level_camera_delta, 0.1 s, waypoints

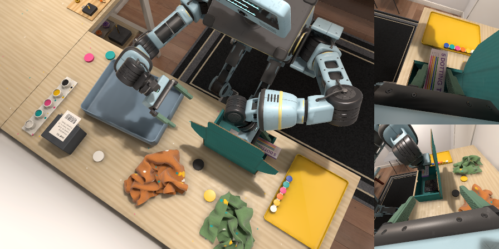R -70 894 405, 73 54 -41, -48 -2 -88, 110. L 226 1014 313, 54 76 -35, -54 -1 -84, 44. Base. Camera 1124, -5 93 37, 100 5 0

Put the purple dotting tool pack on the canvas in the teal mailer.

R499499501500500500500 L450500520500500500497 B500500500
